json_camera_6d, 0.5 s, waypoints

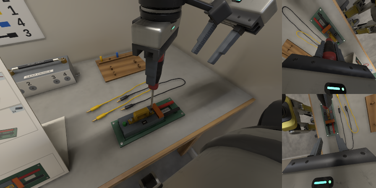R 160 -101 301, -42 76 50, -45 -65 61, 44. L 31 -44 283, 0 68 73, -45 66 -60, 29. Base. Head -30 47. Camera 373, 0 -68 -73
{"right": {"position": [0.160, -0.101, 0.301], "rotation": [-0.787, -0.027, -0.616, -0.452, -0.655, 0.606], "gripper": 0.044}, "left": {"position": [0.031, -0.044, 0.283], "rotation": [0.891, 0.331, -0.310, -0.454, 0.655, -0.604], "gripper": 0.029}, "base": [0.000, 0.000, 0.000], "head": [-0.528, 0.822]}

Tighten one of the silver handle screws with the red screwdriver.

{"right": {"position": [0.160, -0.101, 0.301], "rotation": [-0.787, -0.027, -0.616, -0.452, -0.655, 0.606], "gripper": 0.044}, "left": {"position": [0.031, -0.040, 0.289], "rotation": [0.695, 0.526, -0.490, -0.719, 0.508, -0.474], "gripper": 0.000}, "base": [0.000, 0.000, 0.000], "head": [-0.528, 0.821]}
